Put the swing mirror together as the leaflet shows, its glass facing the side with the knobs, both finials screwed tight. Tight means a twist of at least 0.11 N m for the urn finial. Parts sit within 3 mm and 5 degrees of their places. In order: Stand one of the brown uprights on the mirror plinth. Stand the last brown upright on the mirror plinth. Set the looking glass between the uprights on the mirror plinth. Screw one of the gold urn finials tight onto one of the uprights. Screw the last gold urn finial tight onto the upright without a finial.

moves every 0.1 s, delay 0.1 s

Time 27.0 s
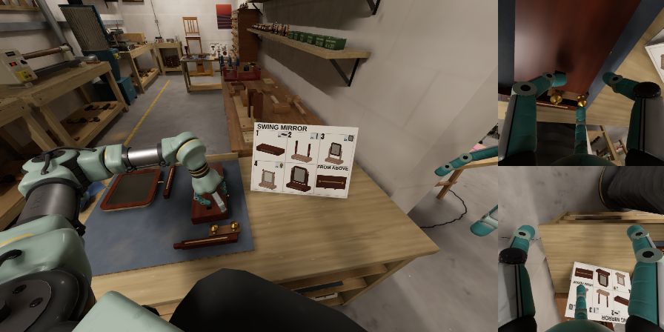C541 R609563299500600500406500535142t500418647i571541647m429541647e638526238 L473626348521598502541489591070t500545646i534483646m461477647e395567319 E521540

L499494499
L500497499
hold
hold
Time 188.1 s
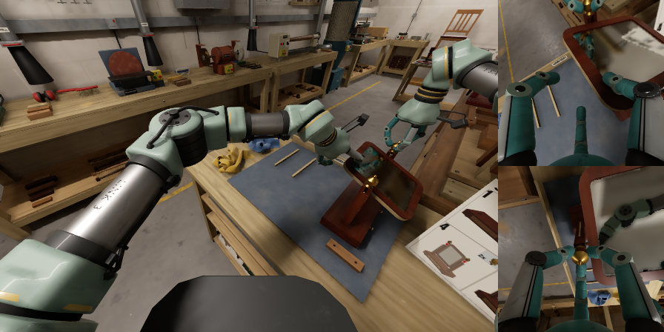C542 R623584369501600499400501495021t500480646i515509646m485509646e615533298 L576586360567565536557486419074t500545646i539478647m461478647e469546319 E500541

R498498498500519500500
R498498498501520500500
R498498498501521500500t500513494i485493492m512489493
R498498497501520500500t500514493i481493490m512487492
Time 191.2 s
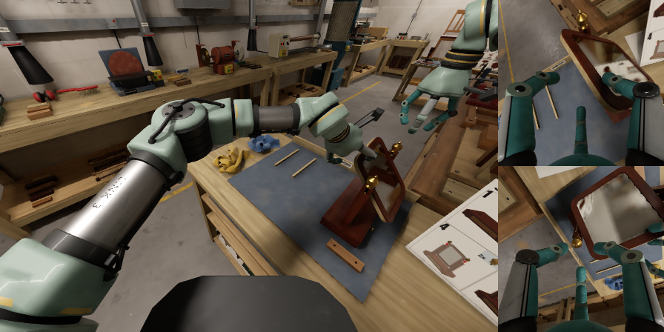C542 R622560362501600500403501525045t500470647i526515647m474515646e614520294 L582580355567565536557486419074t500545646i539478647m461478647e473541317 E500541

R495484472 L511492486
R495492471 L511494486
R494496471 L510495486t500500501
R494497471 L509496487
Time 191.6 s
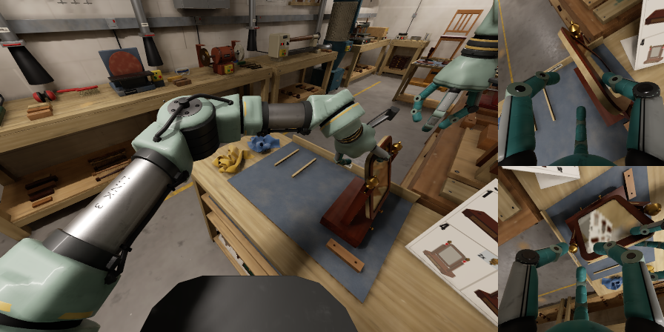C542 R620556354501600500403501525045t500470647i526515647m474515646e619518287 L585578351567566536557486419074t500545646i539478647m461478647e476540316 E500541

R494497471 L508497488
R494497471 L507498489
R495497471 L506498491
R495497472 L506498491t500500499
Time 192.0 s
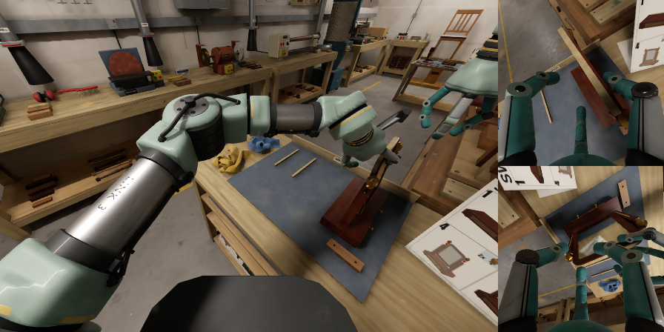C542 R619555343501600500403501525045t500470647i526515647m474515646e628519276 L589578347567565536557486419074t500545647i539478647m461478647e479539315 E500541

R493496474 L506492491
R489495478 L505485492
R484493483 L500475492
R479491488 L493467491
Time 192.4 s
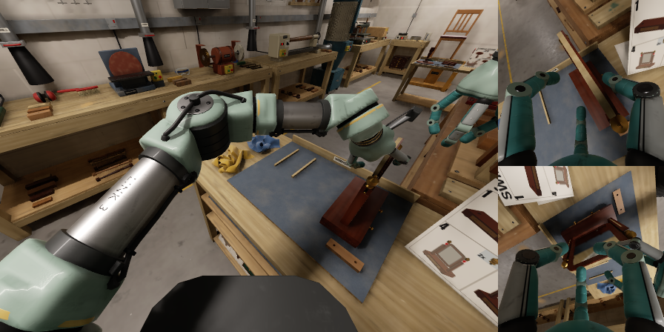C542 R617554336501600500403501526045t500470647i526515647m474515646e631520272 L591575345567565536557486419074t500545646i539478647m461478647e481537314 E500541

R477490492 L483464486
R476490494 L473463480
R480491495 L464466472
R485493496 L458468466
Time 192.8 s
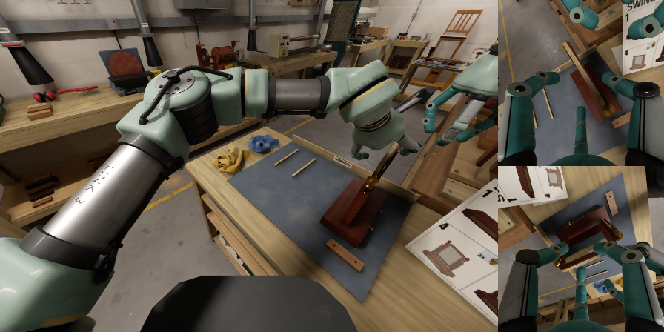C542 R609552333501600500403501525045t500470647i526515647m474515646e630518271 L585563340567565536557486419074t500545646i539478647m461478647e477529313 E500541

R491495497 L456471464
R495497498 L458474466
L465479472
L474484479
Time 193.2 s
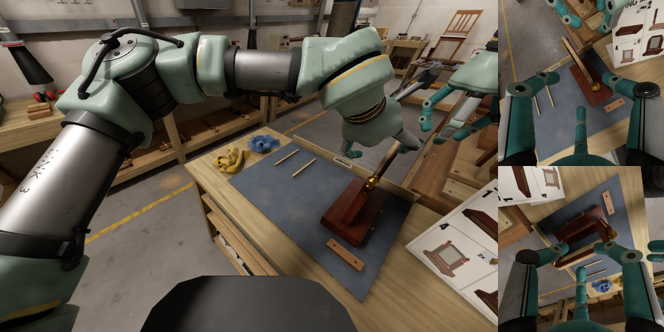C542 R607550333501600500403501525045t500470647i526515647m474515646e630517272 L571553329567565536557486419074t500545646i539478647m461478647e463519313 E500541

L484490487
hold
hold
hold
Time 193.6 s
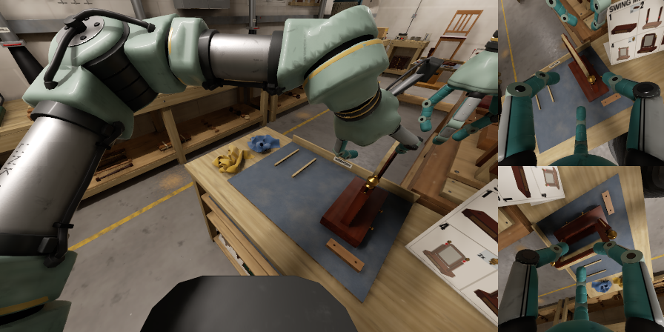C542 R607550333501600500403501525045t500470647i526515647m474515646e630517272 L566550325567565536557486419074t500545646i539478647m461478647e457515312 E500541

hold
hold
hold
hold
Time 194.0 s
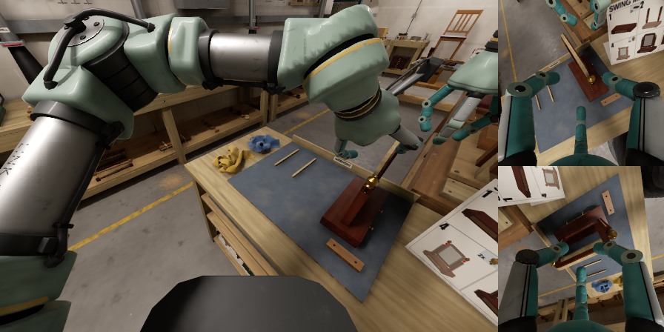C542 R607551333501600500403501525045t500470647i526515647m474515646e630517272 L566550325567565536557486419074t500545646i539478647m461478647e457514312 E500541

hold
hold
hold
hold
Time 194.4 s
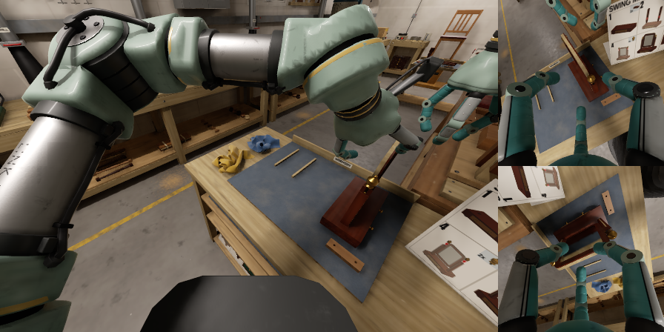C542 R607551333501600500403501525045t500470647i526515647m474515646e630517272 L566550325567565536557486419074t500545646i539478647m461478647e457514312 E500541

done
